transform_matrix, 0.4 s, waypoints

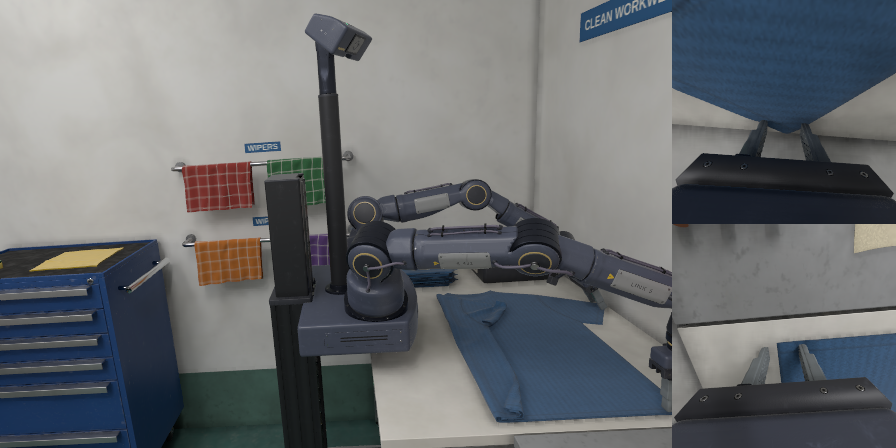R 661 -377 815, 0 0 -100, -100 0 0, 42. L 770 131 818, 50 0 -87, 0 100 0, 47. Base. Camera 11 -1197 1420, -3 97 -22, 100 2 -7
right matrix: 0.004 -1.000 0.002 0.661 -1.000 -0.004 -0.002 -0.377 0.002 -0.002 -1.000 0.815; gripper: 0.042
left matrix: -0.866 0.000 0.500 0.770 0.000 1.000 0.001 0.131 -0.500 0.001 -0.866 0.818; gripper: 0.047
base: 0.000 0.000 0.000

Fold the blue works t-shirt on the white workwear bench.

right matrix: 0.004 -1.000 0.001 0.661 -1.000 -0.004 -0.001 -0.376 0.001 -0.001 -1.000 0.811
left matrix: -0.866 -0.001 0.501 0.772 -0.001 1.000 0.000 0.130 -0.501 0.000 -0.866 0.815; gripper: 0.044
